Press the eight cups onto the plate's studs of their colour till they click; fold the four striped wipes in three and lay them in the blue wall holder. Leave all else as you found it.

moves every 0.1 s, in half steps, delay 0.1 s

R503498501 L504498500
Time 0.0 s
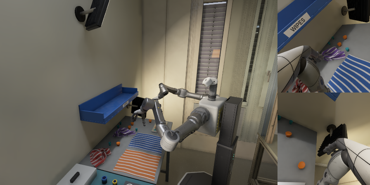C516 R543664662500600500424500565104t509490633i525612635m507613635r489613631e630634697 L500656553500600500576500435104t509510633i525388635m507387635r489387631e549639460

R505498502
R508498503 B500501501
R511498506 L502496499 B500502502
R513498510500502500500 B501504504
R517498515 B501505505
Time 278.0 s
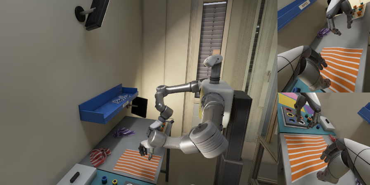C516 R530674515498600499407498463035t514525634i525577635m506576636r489577631e556602612 L514675466498600503553503415035t514475634i525424636m506423635r489423631e567583377

R517562475500494500500 L520562479499506498500
R518562479500494500500 L520562483497506499500
R517562482499494498500 L519562487497506499500
R518560484499494498500 L518560490497504499500
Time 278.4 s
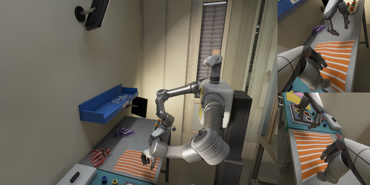C516 R533687510499600499409499458035t514525634i525577635m506576636r489577631e556611606 L518688461499600502549502413035t514475634i525424636m506423635r489423631e568589376

R516556486e511542482 L518554490497504499500
R515546487500496500500e511538484 L516548491498504501500
R509536491 L513536494498504501500
R508524493500498500500 L509524495
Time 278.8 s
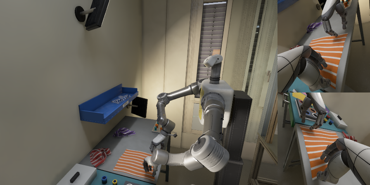C516 R536698506500600500411500455035t514525634i525577635m506576636r489577631e558619602 L520699459500600501546501411035t514475634i525424636m506423635r489423631e569597376

R506512498
L504502501
hold
hold
hold
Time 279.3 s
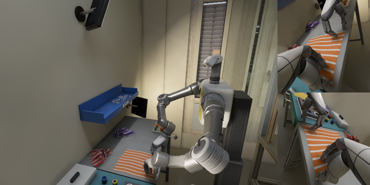C516 R537701506500600500411500455035t514525634i525577635m506576636r489577631e559621601 L521702459500600500546500411035t514475634i525424636m506423635r489423631e570600377

hold
R501498504 L501496504
R502498506 L502496506
R502498506
hold
L503498501
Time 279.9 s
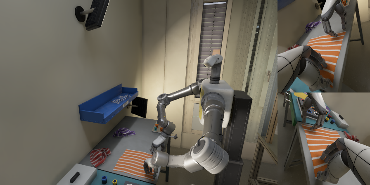C516 R536701506500600500411500455035t514525634i525577635m506576636r489577631e559621601 L521702459500600500546500411035t514475634i525424636m506423635r489423631e569600377

hold
R503500501 L503500501
R503508501 L503506501
R503514501 L503510501
R503518501500498500500 L502514499
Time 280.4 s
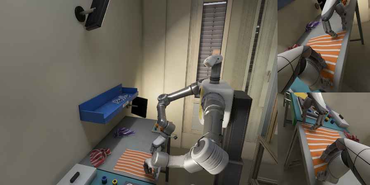C516 R536702506500600500411500455035t514525634i525577635m506576636r489577631e559621601 L521703459500600500546500411035t514475634i525424636m506423635r489423631e569600377

R501516502 L502514499
hold
R502500499
hold
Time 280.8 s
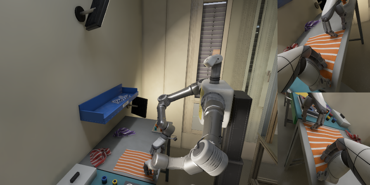C516 R536705506500600500411500454035t514525634i525577635m506576636r489577631e560623601 L521705459500600500546500411035t514475634i525424636m506423635r489423631e569603377

hold
R503500501
L503500501
R503500501 L503504501
R503502501 L503504501
L504504501i500499500
